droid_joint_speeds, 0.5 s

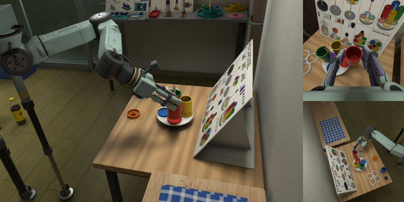R joints -34 98 89 115 133 90 -93, 818 -141 159, 76 15 -64, 19 -98 0, 46. Torso joints 617. Camera 822 -896 662, -8 83 -56, 100 5 -7

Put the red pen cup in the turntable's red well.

[0.10, 0.17, 0.03, -0.18, -0.22, 0.32, -0.34, 0.69, 0.004]
